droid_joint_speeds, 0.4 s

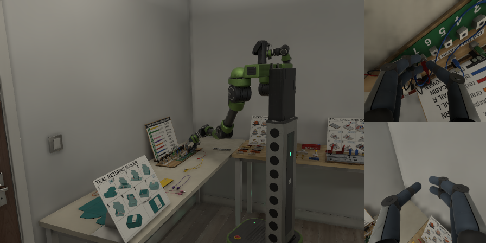R joints 92 78 125 104 -93 114, 298 -550 1601, 86 -50 -13, -49 -87 8, 15, tips 0 -16 145, 12 16 147, -12 15 147. L joints -32 32 57 118 81 111, 693 13 828, 46 14 -88, 35 88 32, 6, tips 0 10 145, 12 -17 146, -12 -9 144. Torso joints 604. Base. Camera -866 1895 1500, 64 -75 -17, -76 -65 -4

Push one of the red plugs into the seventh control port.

[0.00, 0.00, 0.00, 0.00, 0.00, 0.00, 0.88, 0.000, 0.000, 0.000, 0.000, 0.000, 0.000, 0.000, 0.000, 0.000, 0.01, 0.02, -0.05, 0.00, -0.02, 0.02, 1.00, 0.000, 0.000, 0.000, 0.000, 0.000, 0.000, 0.000, 0.000, 0.000, 0.000, 0.000, 0.000, 0.000]
